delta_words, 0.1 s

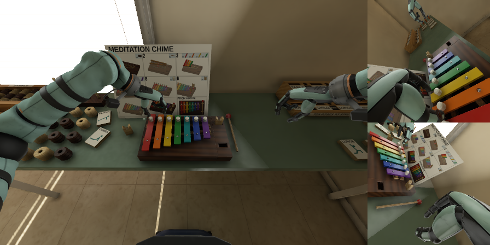R 303 282 264, 0 100 0, -57 0 82, 13, tips 13 21 105, 13 57 106, 5 37 62. L -99 332 325, 1 100 0, -96 1 -30, 27, tips 12 -12 104, 13 -66 106, 5 -36 62. Base. Head 0 34. Camera 1234, 0 77 64, 100 0 0

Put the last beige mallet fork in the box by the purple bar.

R right 0 open 1t500500500i500500500m500500500 L left 53 down 4 near 3 ccw 4 open 1t500500500i500500500m500499499 B500500500 E500500
